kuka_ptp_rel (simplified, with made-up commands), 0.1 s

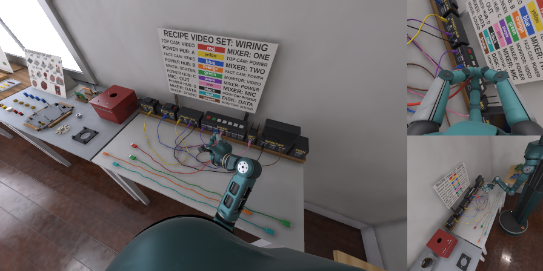R joints 49 9 121 61 -101 25, 509 -209 202, 96 -16 -22, -3 -87 49, 0, tips 0 -8 151, 4 2 150, -8 4 150. Torso joints 693. Base. Head -18 50. Camera 104 -24 734, 61 -20 -76, -30 -95 0

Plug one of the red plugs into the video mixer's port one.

PTP_REL {A1 -0.73, A2 -1.16, A3 1.98, A4 -1.41, A5 1.09, A6 2.21}
